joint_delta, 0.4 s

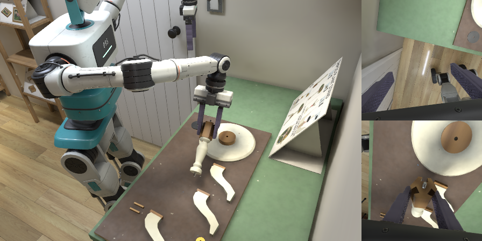R joints 101 12 -115 63 -76 94 147, 530 -163 943, -15 -29 -94, 98 -19 -9, 48. L joints -30 135 35 102 127 -80 34, 432 297 1098, 0 0 -100, 0 -100 0, 128. Torso joints 384. Base. Camera 598 -972 1652, -15 77 -62, 99 14 -8

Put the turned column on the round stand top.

R501538574471543453391490 B500500500
